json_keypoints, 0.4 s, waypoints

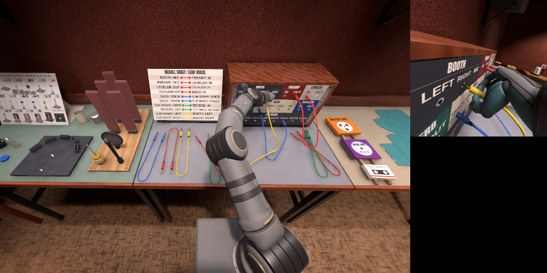R 689 -145 217, 59 -18 -78, 8 -95 29, 2, tips 14 28 91, 16 45 91, 6 39 51. Base. Head 0 49. Camera 18 159 710, 66 0 -75, 0 -100 0
{"arm": {"points": [618.0, -122.5, 311.2, 688.1, -134.4, 214.0, 690.0, -155.0, 220.2], "thumb": [14.4, 27.9, 90.5], "index": [15.8, 45.5, 90.9], "middle": [5.6, 38.6, 51.5]}, "base": [0.0, 0.0, 0.000], "head": [-0.001, 0.851]}

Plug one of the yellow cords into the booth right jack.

{"arm": {"points": [642.1, -121.9, 312.9, 712.4, -134.4, 216.0, 714.1, -153.5, 221.7], "thumb": [17.9, 48.6, 76.7], "index": [20.1, 28.4, 77.5], "middle": [5.5, 37.0, 53.0]}}
